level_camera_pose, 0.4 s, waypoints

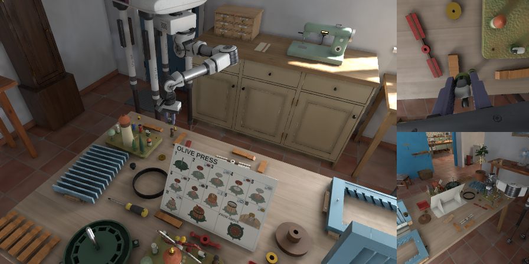R -131 817 1053, -1 100 0, -96 -1 29, 25. Base. Camera 972, 1 64 77, 100 -2 0
R467704513499600500404499529025 B500500500

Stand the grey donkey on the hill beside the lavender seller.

R444704523500600500437499578020
